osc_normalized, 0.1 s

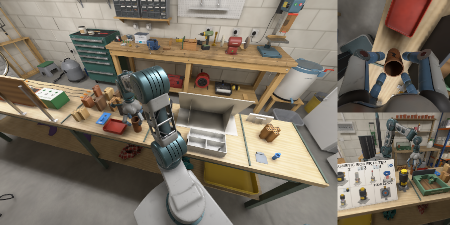R 576 -9 107, 0 0 -100, 35 -94 0, 67, tips 0 -43 157, 43 0 157, 0 43 157, -44 0 157. Base. Camera 7 117 712, 59 -40 -71, -56 -83 0

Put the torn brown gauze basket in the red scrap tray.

[-0.001, -0.002, -0.006, 0.000, 0.000, 0.000, 0.16, 0.000, 0.000, 0.000, 0.000, 0.000, 0.000, 0.000, 0.000, 0.000, 0.000, 0.000, 0.000, 0.000, 0.000, 0.000]
